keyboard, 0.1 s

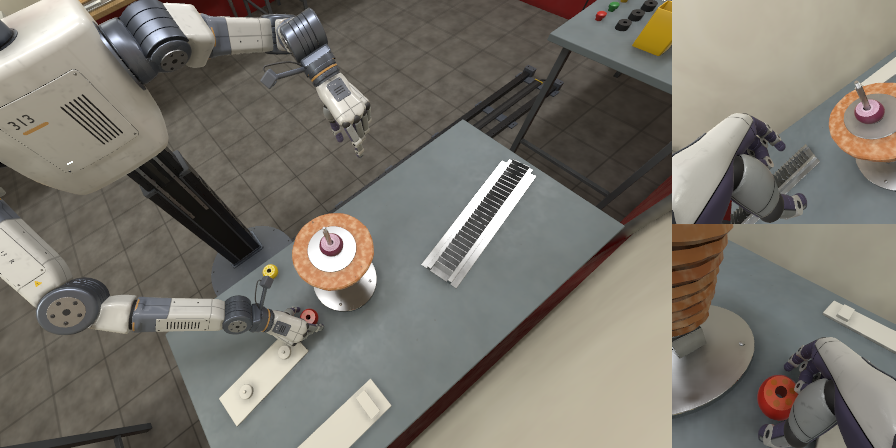R -213 891 170, 23 91 34, 83 0 -56, 49, tips 15 3 124, 15 90 126, 6 44 74, -10 40 66, -22 39 60. L -46 507 466, 8 99 -12, -58 14 80, 39, tips 15 -10 124, 15 -83 125, 7 -44 74, -10 -41 66, -21 -39 60. Base. Camera 1634, -13 87 47, 99 15 0

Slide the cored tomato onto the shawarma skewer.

L> x1
